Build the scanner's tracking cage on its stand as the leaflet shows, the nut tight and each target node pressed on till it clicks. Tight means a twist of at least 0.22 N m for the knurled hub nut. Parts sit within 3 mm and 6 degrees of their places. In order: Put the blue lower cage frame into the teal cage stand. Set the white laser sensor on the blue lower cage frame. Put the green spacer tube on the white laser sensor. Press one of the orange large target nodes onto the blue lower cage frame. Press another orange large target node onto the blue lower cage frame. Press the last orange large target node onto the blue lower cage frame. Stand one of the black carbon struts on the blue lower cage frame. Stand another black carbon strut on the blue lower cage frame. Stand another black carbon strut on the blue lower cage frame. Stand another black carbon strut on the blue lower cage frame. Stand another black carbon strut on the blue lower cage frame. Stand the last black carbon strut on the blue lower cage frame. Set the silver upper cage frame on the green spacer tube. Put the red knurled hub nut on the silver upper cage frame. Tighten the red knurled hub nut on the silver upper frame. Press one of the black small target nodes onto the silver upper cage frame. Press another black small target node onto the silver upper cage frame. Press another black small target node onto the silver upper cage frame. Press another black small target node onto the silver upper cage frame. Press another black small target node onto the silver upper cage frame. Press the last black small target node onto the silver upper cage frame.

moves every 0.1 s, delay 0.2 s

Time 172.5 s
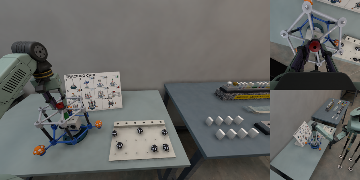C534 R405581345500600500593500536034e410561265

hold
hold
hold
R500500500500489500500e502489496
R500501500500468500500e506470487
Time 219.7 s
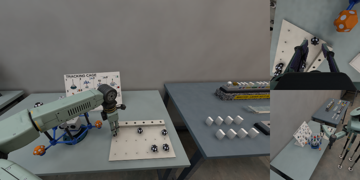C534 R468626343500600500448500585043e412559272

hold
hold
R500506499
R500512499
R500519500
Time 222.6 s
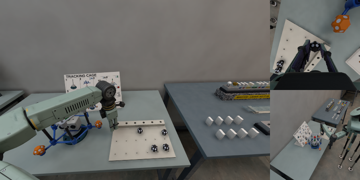C534 R467618343500600501444500583030e413556271

R485451505499493500500
R480453506500493500500
R474456508500492500500
R470460510500492500500
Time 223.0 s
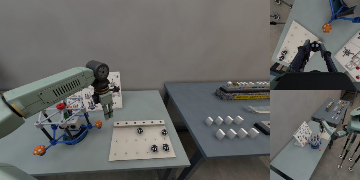C534 R461596345500600500436500577030e415546268

R464466512500493500500
R458472514500493501500
R453482515500493501500
R452489516500493501500
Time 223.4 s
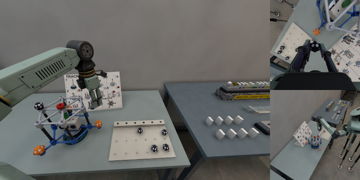C534 R447579349501600500428500569030e418541266

R450495517500492501500
R450500517500492501500
R450502517500493501500
R450503516500493501500
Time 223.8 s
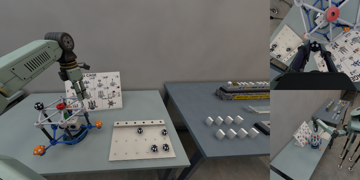C534 R426575356501600500421501561030e419541270

R449503516501493501500
R451504516501493502500
R458504514500494502500
R465503512500495502500
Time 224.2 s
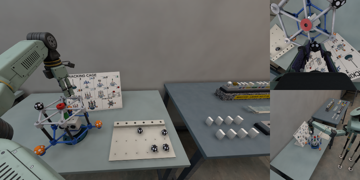C534 R405575363502600500415502552030e420544278

R475503509500496501500
R486504506
R493503503
hold
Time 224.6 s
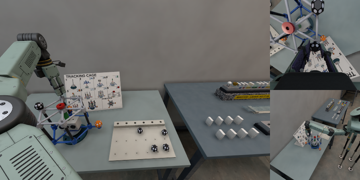C534 R392577367501600500411501546030e425546288

hold
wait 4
R501503501
R502506501501499501500
R501509500
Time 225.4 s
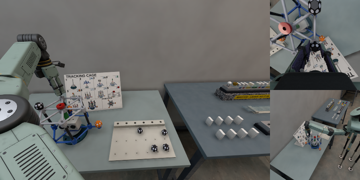C534 R391577367501600500411501546030e425546290

R500510499500500500500
R500510500
R500510501
R500509500
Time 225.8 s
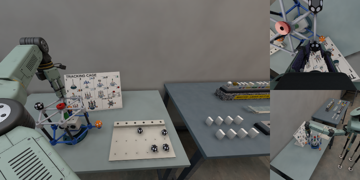C534 R391581368500600501411500546030e423548288

R500513500
hold
hold
R500507501
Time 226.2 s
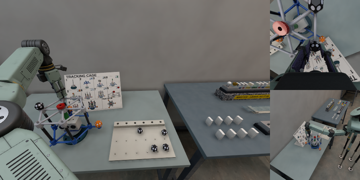C534 R391582368499600501411499546030e422549287

R500502501500500499513
R500501500500500500500
R500500500
hold
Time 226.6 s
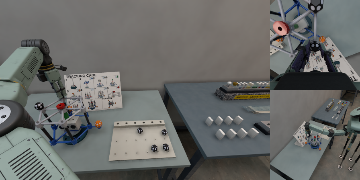C534 R391582368500600500411500546031e423548288

R500498500
R500493500
R500484500
R503474500
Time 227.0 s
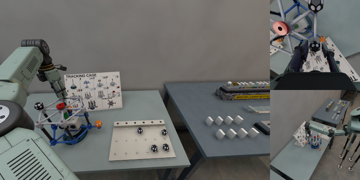C534 R391582368500600500411500546043e423548287

R508469499
R518475496
R530485493
R542497490500499500500
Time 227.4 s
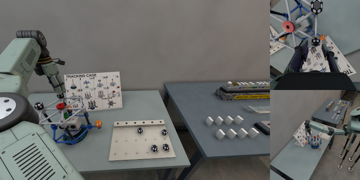C534 R393572367500600501411500546043e426544290

R551506488500498499500
R555513487500498499500
R554517487500498499500
R553520487499497499500
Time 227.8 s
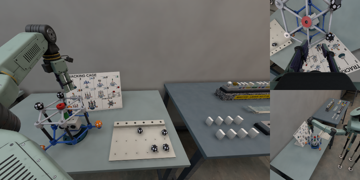C534 R410570364499600501411499545043e423540279

R553522488
R551523489500498498500
R551525488500497498500e494508497
R550525488e494514503
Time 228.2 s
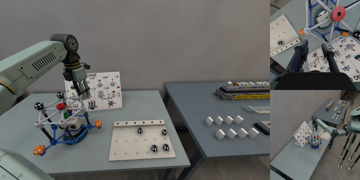C534 R432577358499600500409499542043e420540272

R552525488500498499500e496512506
R551525487500497499500
R551525486
R549526485499498499500e499516517
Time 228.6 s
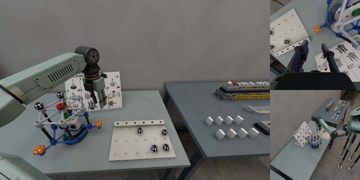C534 R454588353499600501408499538043e418544272

R549525485499498499500e500519521
R550526484500498499500
R548525483500497499500
R548525481e508509524
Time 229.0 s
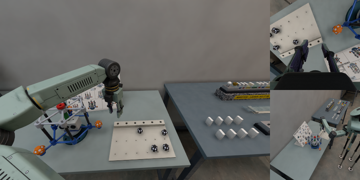C534 R476599347499600500406499535043e418548278

R546524481500498500500e508517529
R547525479500498499500e513513530
R546525477500498499500e517504528
R545524475500497499500
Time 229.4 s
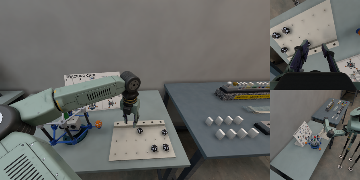C534 R496610339499600501405499532043e422552288

R543523474
R537521475500498500500
R531518477
R521512484500499499500
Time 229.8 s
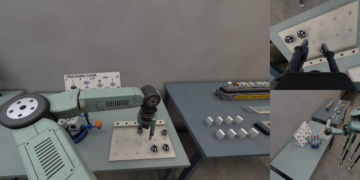C534 R516621329499600501404499529043e430552301

R512507489
R505503495
hold
hold
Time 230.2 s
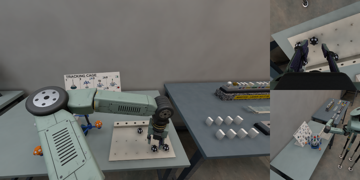C534 R526627321499600501404499527043e438552308

hold
hold
R500505500
R500512500499500500500
R500518500
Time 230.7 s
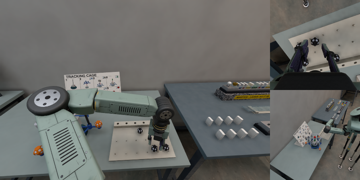C534 R526627321500600501404500527043e438552308

R500521500
R500518499
R500511499
R500505500
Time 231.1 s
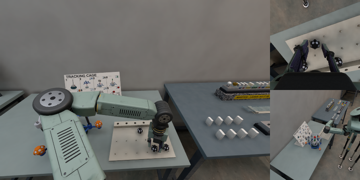C534 R526634321500600500404500527043e438555310

hold
hold
R500500500500500500460
R500500500500500500460
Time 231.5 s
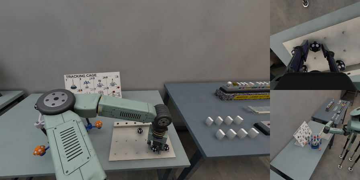C534 R526637321500600500404500527043e439556311

R500500500500500500460
R500500500500500500461
hold
hold
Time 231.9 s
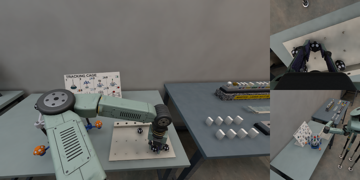C534 R526637321500600500404500527031e439556311

hold
hold
hold
hold
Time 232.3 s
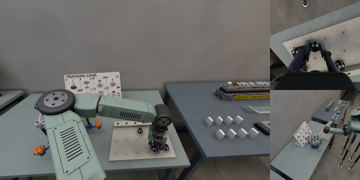C534 R526637321500600500404500527030e439556311

R499494500
R496487499
R486480497
R474477494
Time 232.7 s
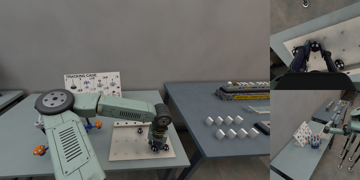C534 R526635321500600500404500527030e438556310

R462476492e465497459
R454475490500501500500e461501449
R450476489500502500500e462504442
R451478489499502501500
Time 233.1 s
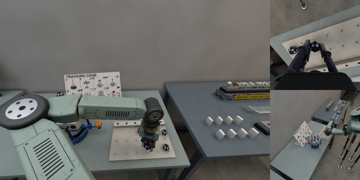C534 R513625318500600500404500527030e428553299

R450479489499502501500
R450479489499503501500
R448479489499503501500
R449480489499502501500
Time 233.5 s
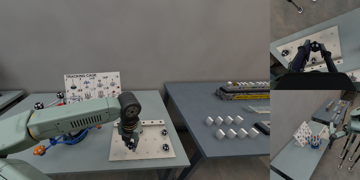C534 R492615313501600501405500530030e413555273

R449480489500502501500
R448480489500503500500e500502444
R449481491e507487445
R448480491499502501500e510485450
